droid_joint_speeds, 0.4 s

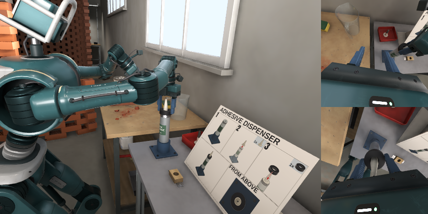R joints 97 5 -86 67 -85 96 -162, 514 18 217, 0 1 -100, 70 -71 0, 56. L joints 76 50 -51 133 -120 100 61, 455 179 298, 69 -8 -72, -12 -99 -1, 56. Torso joints 331. Base. Camera 235 -826 543, 27 90 -33, 96 -27 5

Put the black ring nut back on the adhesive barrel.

[0.01, 0.02, 0.01, 0.04, 0.01, 0.01, 0.02, 0.59, 0.00, 0.00, 0.00, 0.00, 0.00, 0.00, 0.00, 0.49, 0.000, 0.000, 0.000, 0.000]
